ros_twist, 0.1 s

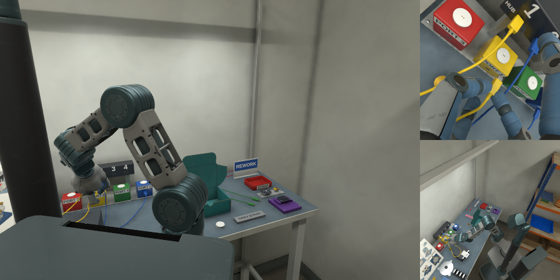R 442 466 97, 56 27 -78, 49 -87 6, 5, tips 0 -9 156, 94 0 158, 0 15 159, -35 0 162. Base. Camera -305 -121 543, 94 18 -27, 19 -98 0

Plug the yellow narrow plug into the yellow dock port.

twist: {linear: {x: 0.011, y: 0.003, z: -0.132}, angular: {x: -0.24, y: -0.03, z: -0.09}}
gripper: {position: 0.000}
thumb: {thumb_x: 0.000, thumb_y: 0.000, thumb_z: 0.000}
index: {index_x: 0.000, index_y: 0.000, index_z: 0.000}
middle: {middle_x: 0.000, middle_y: 0.000, middle_z: 0.000}
ring: {ring_x: 0.000, ring_y: 0.000, ring_z: 0.000}
cmd_vel: {linear: {x: 0.000, y: 0.000}, angular: {z: 0.00}}
